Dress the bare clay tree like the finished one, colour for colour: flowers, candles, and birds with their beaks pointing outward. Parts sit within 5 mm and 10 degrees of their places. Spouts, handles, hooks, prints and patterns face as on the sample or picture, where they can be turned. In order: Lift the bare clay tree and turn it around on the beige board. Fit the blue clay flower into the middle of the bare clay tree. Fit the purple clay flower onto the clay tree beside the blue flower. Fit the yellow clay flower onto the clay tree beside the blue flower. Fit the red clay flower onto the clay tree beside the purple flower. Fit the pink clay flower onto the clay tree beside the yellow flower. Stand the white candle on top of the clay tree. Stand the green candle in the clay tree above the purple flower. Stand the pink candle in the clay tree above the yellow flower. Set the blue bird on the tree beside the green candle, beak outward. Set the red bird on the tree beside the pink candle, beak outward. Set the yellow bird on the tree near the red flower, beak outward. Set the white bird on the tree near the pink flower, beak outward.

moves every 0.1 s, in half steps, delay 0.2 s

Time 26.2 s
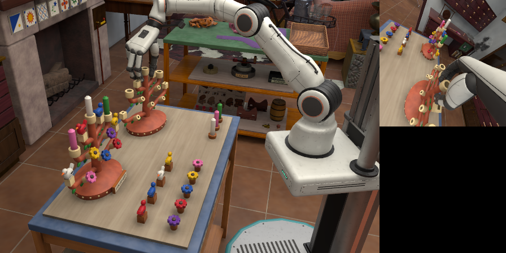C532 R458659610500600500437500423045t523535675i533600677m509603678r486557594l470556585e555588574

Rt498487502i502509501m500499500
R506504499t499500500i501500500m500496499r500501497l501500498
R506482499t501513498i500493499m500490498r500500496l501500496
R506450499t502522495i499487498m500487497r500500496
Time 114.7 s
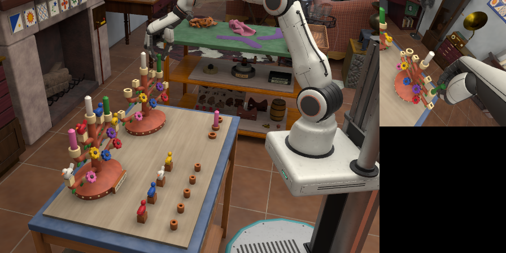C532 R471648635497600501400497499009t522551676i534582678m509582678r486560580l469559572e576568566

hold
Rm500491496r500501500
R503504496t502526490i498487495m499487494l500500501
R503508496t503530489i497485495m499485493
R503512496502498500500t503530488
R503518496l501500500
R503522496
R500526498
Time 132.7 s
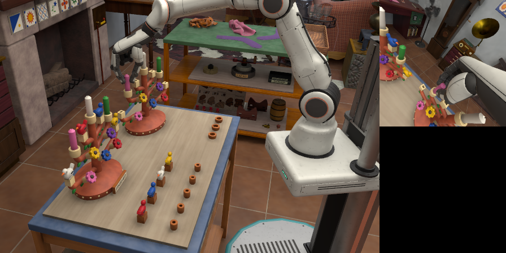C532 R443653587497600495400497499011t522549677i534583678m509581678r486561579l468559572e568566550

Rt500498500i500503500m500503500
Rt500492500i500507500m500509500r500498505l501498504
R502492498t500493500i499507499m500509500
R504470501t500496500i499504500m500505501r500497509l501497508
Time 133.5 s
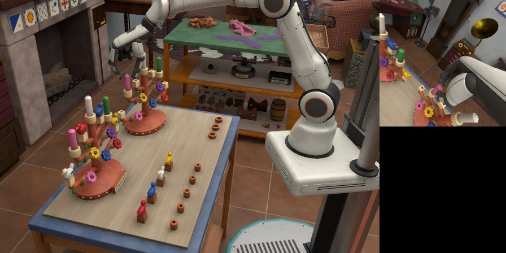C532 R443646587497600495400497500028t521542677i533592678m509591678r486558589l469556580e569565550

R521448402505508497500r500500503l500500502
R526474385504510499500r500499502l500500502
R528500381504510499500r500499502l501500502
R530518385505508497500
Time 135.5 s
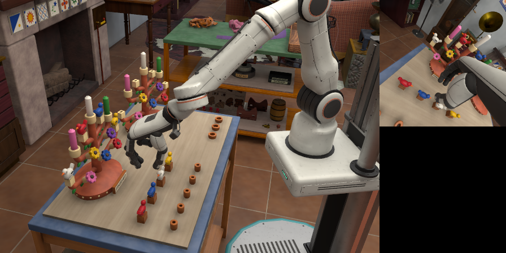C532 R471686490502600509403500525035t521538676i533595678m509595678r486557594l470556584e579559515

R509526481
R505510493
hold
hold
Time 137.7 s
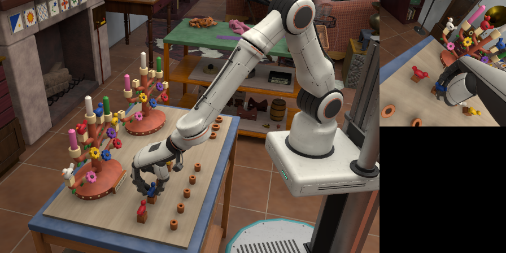C532 R473705487503600508403501526018t521546677i533585678m509585678r486557594l470556584e569565509

Rt501516495i499492497m499492496r500500496l500500496
Rt502521493i498489496m499490495r500500496l501500496
R502498502r500500496l501501496
Rt502521493i498489496m500489495r500500496l501501497
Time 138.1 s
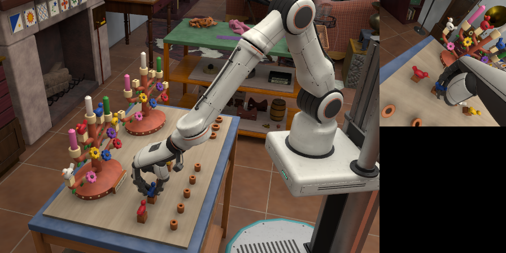C532 R474705487503600508403500526014t521548676i534583678m509584678r486557591l470556582e569565509

Rm500489496r500500496l501501497
Rr500501496l500501497
R502494502r500501496l500501497
R502476502
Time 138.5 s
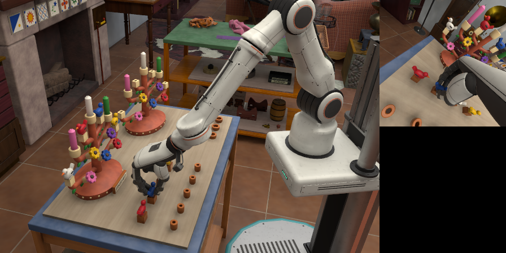C532 R474705487503600508403500526013t521549676i533583678m509583678r486557586l470557577e569565509

R503454505r499501496l500501497
R504432517499502504500
R505416533499504504500
R509412560499506504500r500502499l500501499
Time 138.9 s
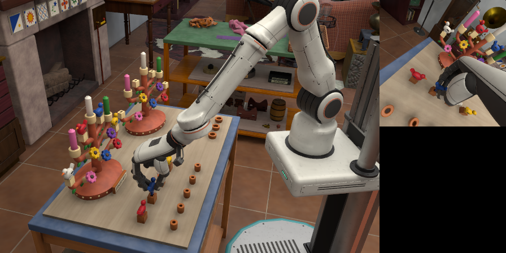C532 R474699488502600508404500526013t521549676i533583678m509583678r486558581l469559573e572563510

R512418581500508502500
R514424593500508500500
R515426599502508498500r499502499
R515432601503508496500
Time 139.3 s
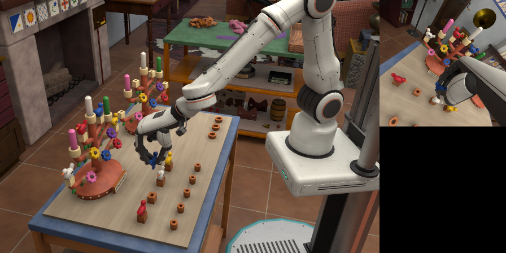C532 R475679504500600507405497532013t521549676i533583678m509583678r486560580l469560572e589555521

R517436604503508496500
R516440606503508496500
R516442608502508498500
R516446610500510498500
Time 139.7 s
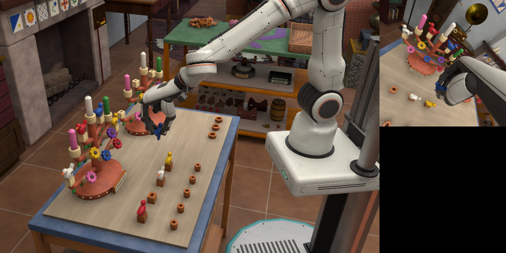C532 R478667523502600508407499536013t521549676i533583678m509583678r485561579l469560572e598553526

R515448612500510498500
R515450614502510498500
R515452614502510498500
R515456612502510498500
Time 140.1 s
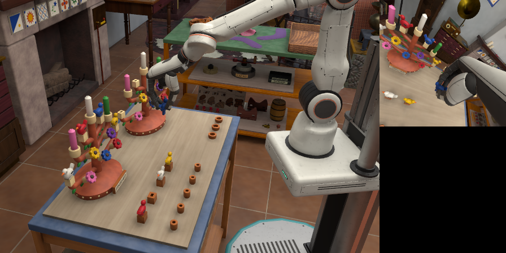C532 R481655547503600507409500542013t521549676i533583678m509583678r485561579l469560572e607552529

R513456615504510501500
R511460615504510501500
R509464617502510500500
R505468616502508500500
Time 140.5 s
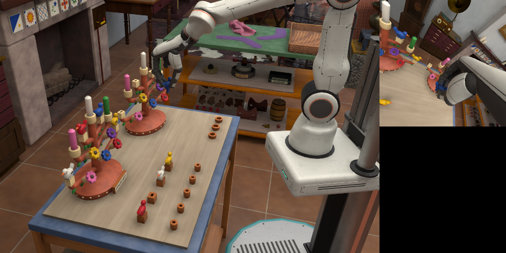C532 R483646571504600507412500548013t521549676i533583678m509583678r485561579l469560572e609552529

R500470617504506501500
R492476616504504501500
R481484614
R461496609504500501500
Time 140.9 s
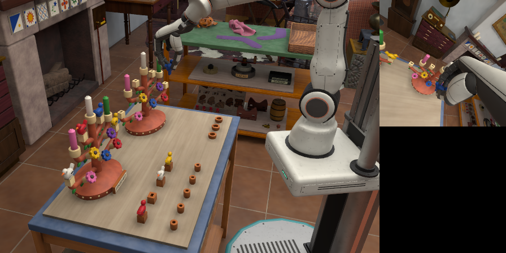C532 R483639596504600507415500553013t521549676i533583678m509583678r485561579l469560572e603552532

R445510595504496501500
R437526571502494500500
R436534549502496500500
R447532528502496500500
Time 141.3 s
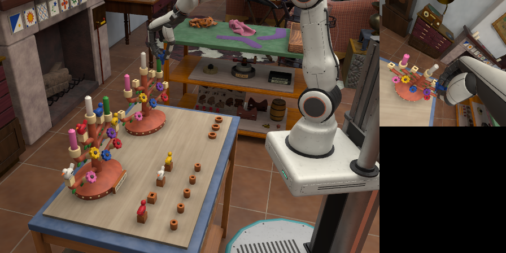C532 R474639618504600507414500551013t521549676i533583678m509583678r485561579l469560572e589556543

R463524515
R481514503
R494504497
hold
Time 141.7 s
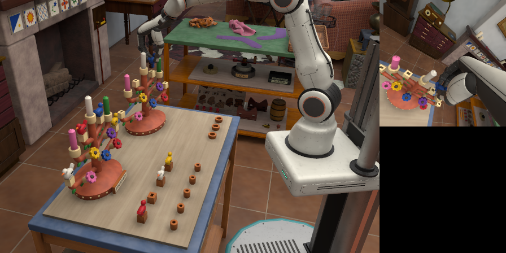C532 R463646624505600507413501549013t521549676i533583678m509583678r485561579l469560572e577562551

hold
hold
hold
R501498494
hold
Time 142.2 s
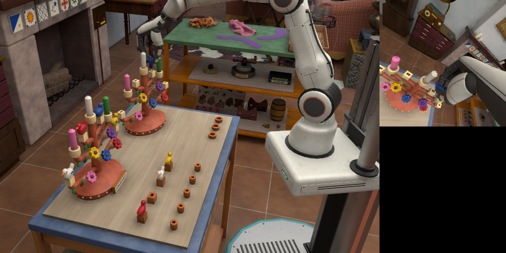C532 R463646624504600508413500549013t521549676i533583678m509583678r485561579l469560572e577562551

hold
R502498498
hold
hold
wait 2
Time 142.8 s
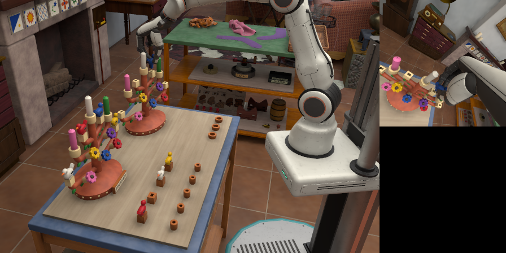C532 R463646623504600508413500549013t521549676i533583678m509583678r485561579l469560572e577562551

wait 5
R504498501
R502504500
R502508498498498500500
R503510496
R502508498
R502510498
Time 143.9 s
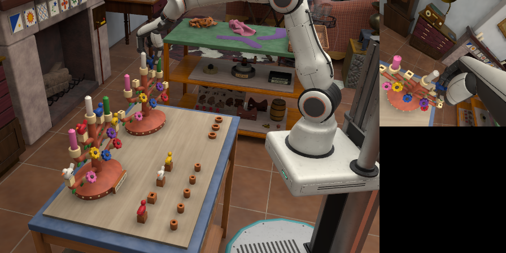C532 R463648623505600507412501548013t521549676i533583678m509583678r485561579l469560572e577562551

R502510498t503521493i498490497m499489495
R502510498
R502508498
R502510498
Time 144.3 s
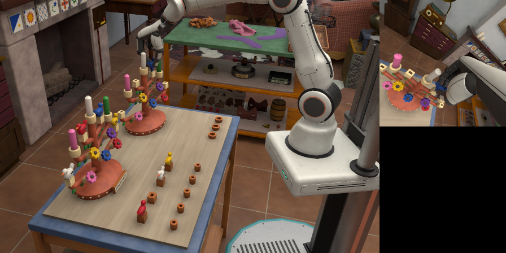C532 R463651623504600507412501548013t522549676i533583678m509583678r485561579l469560572e576562552

R502510498
R502510498
R502508498
R502508498
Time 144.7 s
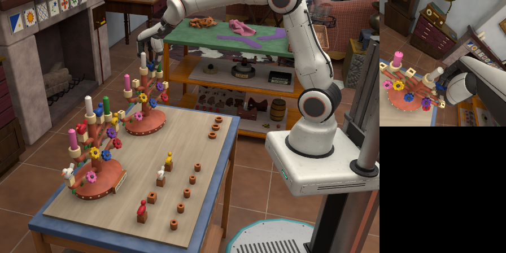C532 R463653623505600507412501548013t522549676i533583678m509583678r485561579l469560572e576562552

R502506498
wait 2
R502502498t502515496i499493498m499492497
R502500498t501504499i500498499m500498499
Rt500499500i500501500m500501500
Rt500499500i500501500m500501500
Rt500499500i500502500m500502500
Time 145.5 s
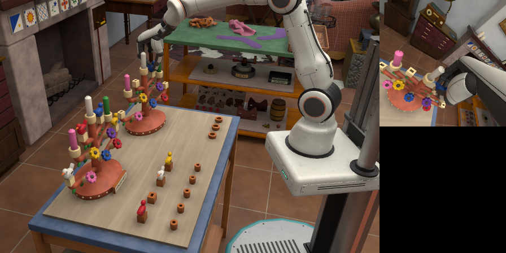C532 R463654623504600507412500548015t522548676i534584678m509584678r485561579l469560572e576563552

Rt500498500i500502500m500502500
Rt500494500i500508500m500508500r500499502l500499502
R502490498t500492500i500508500m500508500r501496505l501497504
R503468496t500495500r501495506l501497508
R503440494500502500500r500498508l501499504
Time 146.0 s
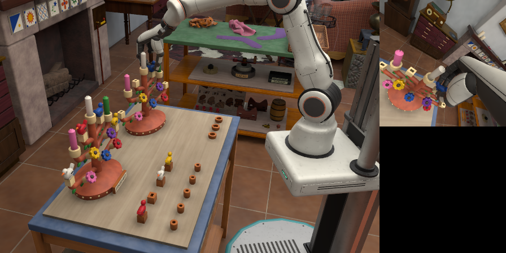C532 R463654623505600507412501548029t521541676i534592678m509592678r486559582l469558574e576563552

R509414493500508500500t500499500i500501500m500501500r500500506l500500502
R522402485498518498500i500501500m500501500r500500503l500500502
R545404472497536493500r500500503
R559418456495550491500r500500503l501500502
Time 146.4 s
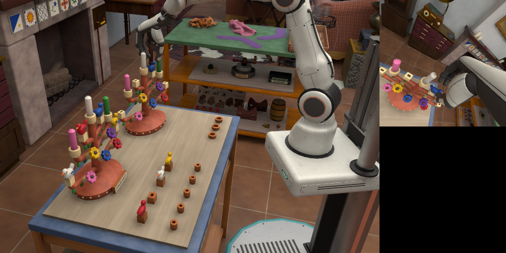C532 R465638622505600506416501554034t521539676i534594678m509594678r486557590l469557579e580560549

R560442436496558489500l501500502
R553464419496560487500r500500502l500500502
R543484403494562485500l500500502
R534502396494560485500l500499502
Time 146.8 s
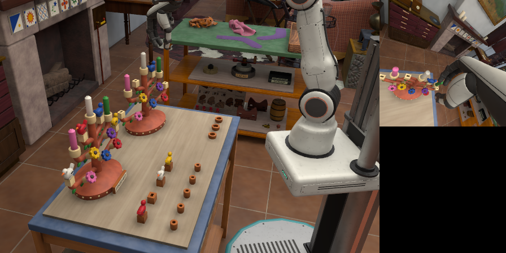C532 R476625611511599500440507580035t521538676i534594678m509595678r486557593l470557582e585557542

R525516387494558485500l501499501
R520524382494558485500l501499501
R514534381492556487500
R508540382492554487500
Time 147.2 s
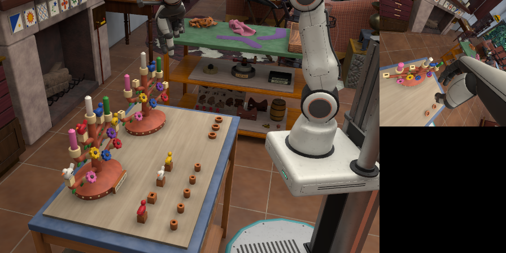C532 R484626588516598491481512597035t521538676i534594678m509595678r486557594l470556584e586556536

R504546381492552487500
R502550383492550487500
R499554385494548489500
R497556388494548489500
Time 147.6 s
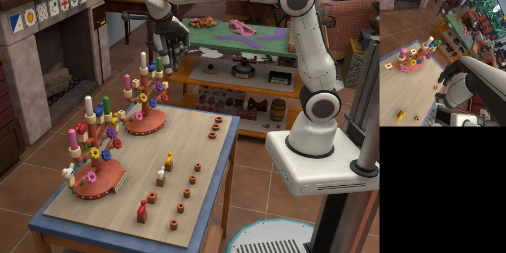C532 R485634563517597481522515596035t521538676i534594678m509595678r486557594l470555584e577559533

R496558390492548489500
R494560392491546491500
R492564390491548491500
R492564392491550491500
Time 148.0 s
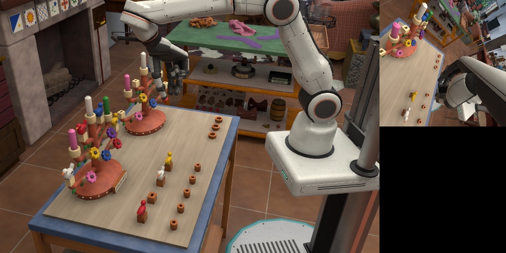C532 R485645539515595473555515582035t521538676i534594678m509595678r486557594l470555584e565565528

R492566396491552491500
R491568398493552491500
R489572397493554491500
R487572401491556491500
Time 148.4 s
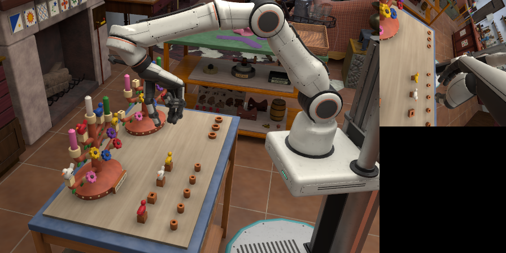C532 R482659515510593465582512555035t521538676i534594678m509595678r486557594l470555584e555572524

R486572407491558493500
R483570412491558493500
R479572414491560493500
R476572417491556493500
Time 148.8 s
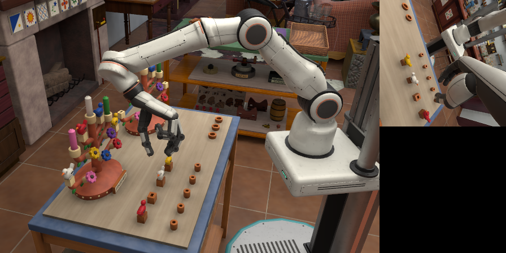C532 R479674494501592461598506517035t521538676i534594678m509595678r486557594l470555585e546580521

R475566427493546495500
R474554442494532499500
R476540456494518501500
R482528471495510503500
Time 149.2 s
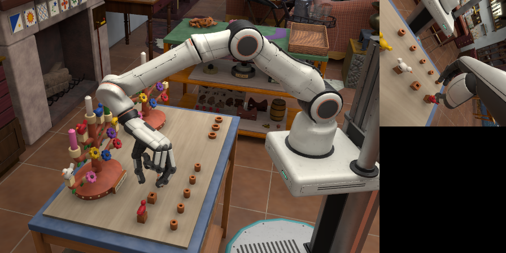C532 R473689477493592461598499480035t521538676i534594678m509595678r486557594l470555585e540588518

R490514488
hold
R502498502498500502500
hold
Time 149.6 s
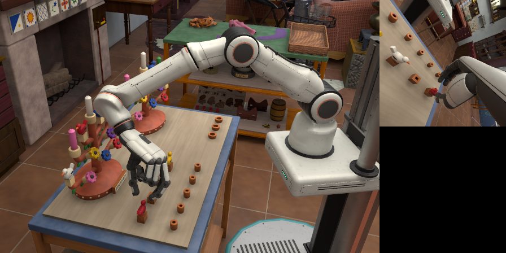C532 R470694471490591460597500474035t521538676i534594678m509595678r486557594l470555585e537592517

hold
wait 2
R501498504
hold
hold
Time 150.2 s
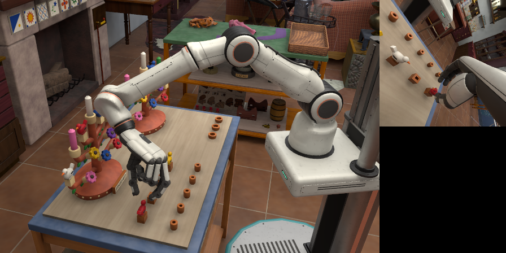C532 R470694472489591459597500474035t521538676i534594678m509595678r486557594l470555585e537592517

hold
R499514496
R496528489
R496538483
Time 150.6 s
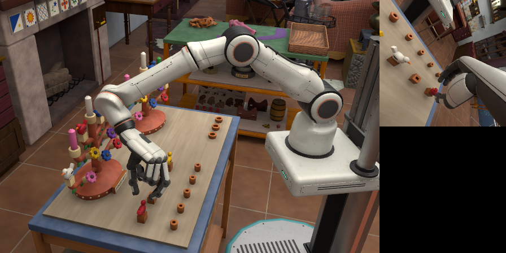C532 R470695472489591459597500474035t521538676i534594678m509595678r486557594l470555585e537593517

R496540483498498500500t500502500i500497500m500497500
R498534486t500504500i500495500m500495500
R498524490t500507500i500492500m500493500
R501512496t500509500
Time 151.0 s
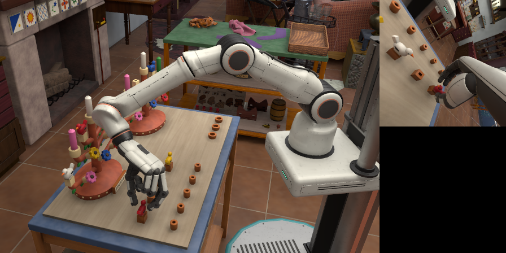C532 R469703468490591459597499475032t521539676i534593678m509593678r486557594l470555585e534598515

R500502500t500503500i500494500m500495500
R502498500t500503500m500496500
Ri500498499m500499499
Rt501510497i499495498m500496498r500501497l500500498
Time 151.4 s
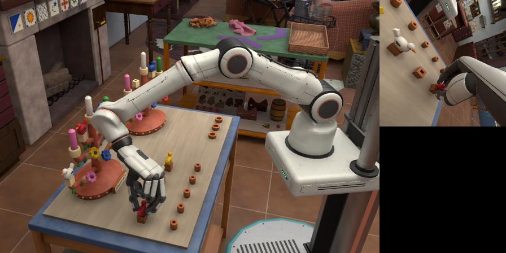C532 R468706467490591459597499475017t521546677i534584678m509585678r486557594l470555585e533600514

Rt502518494i498492497m500493496r500500496l501500496
Rt502521493i498490497m499491496r500500496l501501496
Rt502519494r500500496l501501496
Ri498489497r500500496l501501496
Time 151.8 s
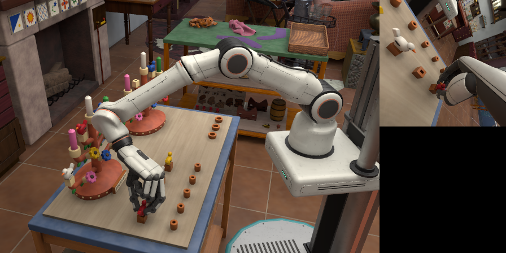C532 R468706467490590459597499475013t522549676i533584678m509584677r486557591l470556582e533600514

Rr500500496
Rr499501496l500501497
Rm500492497r499501496l500501497
R502496502
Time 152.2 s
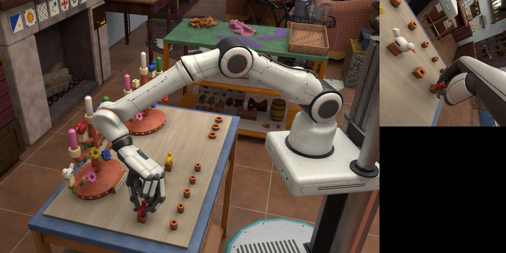C532 R468706467490591459597499475012t521549676i533583678m508583677r486557585l470557577e533600514

R502478502r500501497l500501497
R502454502
R505426509501498506500
R511412522500492512500r499502499l500501499
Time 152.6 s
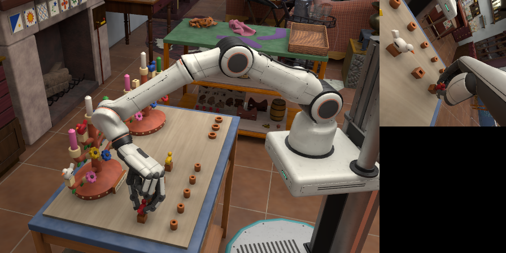C532 R468703467490590459597499475012t521549676i533583678m509583677r486558581l469558573e534599514

R516410539501478522500
R518420553501464533500
R520432556503456537500r500502499
R518440555503454537500
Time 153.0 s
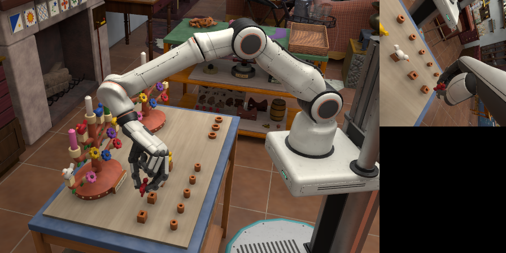C532 R470683474481588456598516489012t521549676i533583678m509583677r485560580l469560572e545582518

R516444555505454535500
R513446559507452533500
R513448563509452532500
R512448565511452532500
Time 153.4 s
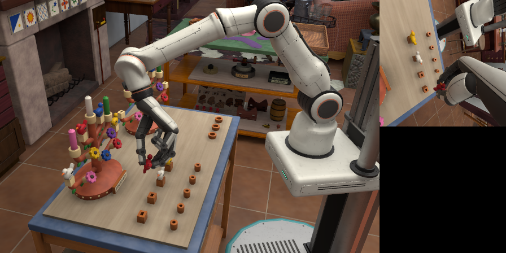C532 R473672484474582450590540518012t521549676i533583678m509583677r486561579l469560572e557571520

R512446569514450530500
R509444572516450531500
R506444578518450529500
R508444582520452527500
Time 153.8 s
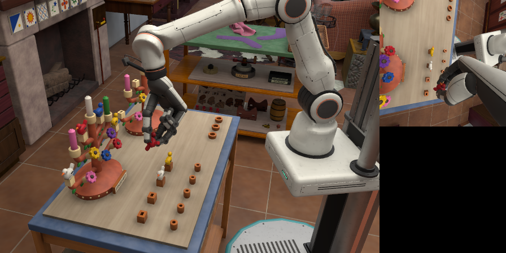C532 R475660498474579445565557550012t521549676i533583678m509583677r486561579l469560572e571562524

R505444588522452526500
R502444591525452522500
R499444597529452521500
R499448601532452519500
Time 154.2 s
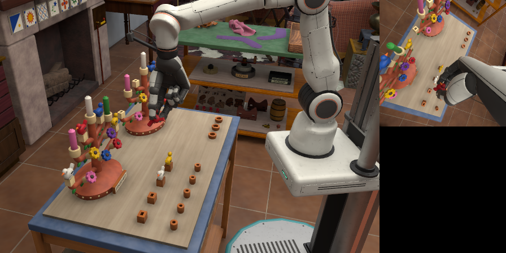C532 R475649516477581446530559575012t521549676i533583678m509583677r486561579l469560572e585556527

R497452603534452515500
R492456606537454510500
R486462603540454506500
R482468603540456502500
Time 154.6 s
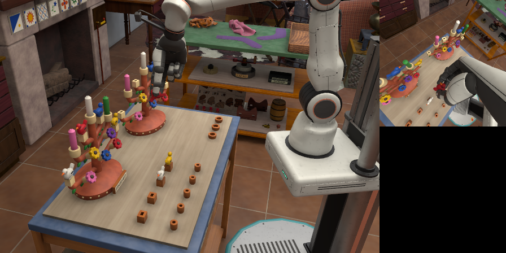C532 R475638538484589457492542590012t521549676i533583678m509583677r486561579l469560572e595554529

R479476600541456498500
R475484597539456494500
R472494591540458490500
R469500586541458486500
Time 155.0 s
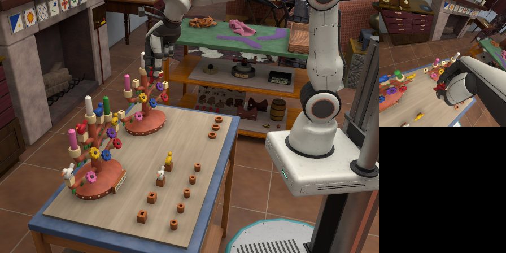C532 R471633561495598480460517590012t521549676i533583678m509583677r486561579l469560572e595554531

R463510581539458484500
R460518575537456481500t501519494i499490496
R457528570536458479500
R452534563534460479500
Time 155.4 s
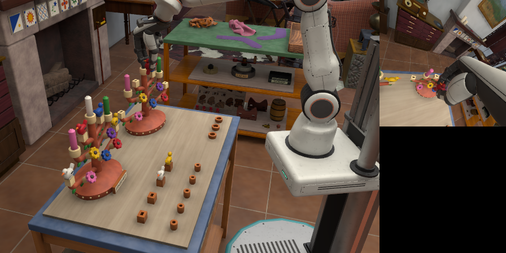C532 R464634580509599508434500575012t521549676i533583678m509583677r486561579l469560572e587556533

R449542553527466480500
R451544543523474483500
R459538528514484490500
R471530516507492497500
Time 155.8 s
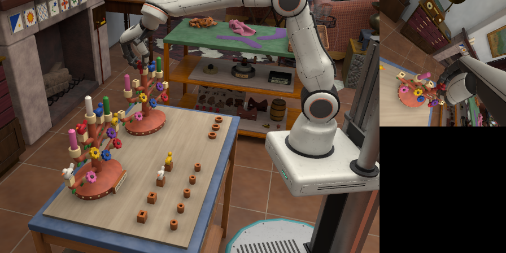C532 R453643595520592534415499552012t521549676i534583678m509583677r486561579l469560572e570562538

R485516508504496501500
R495504503
hold
hold
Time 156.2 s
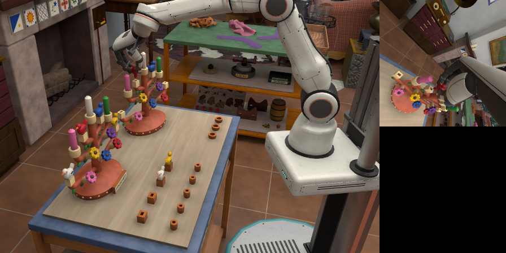C532 R449647598521590538413500549012t521549676i534583678m509583677r486561579l469560572e566565539

hold
hold
R502498498
hold
hold
R502498498
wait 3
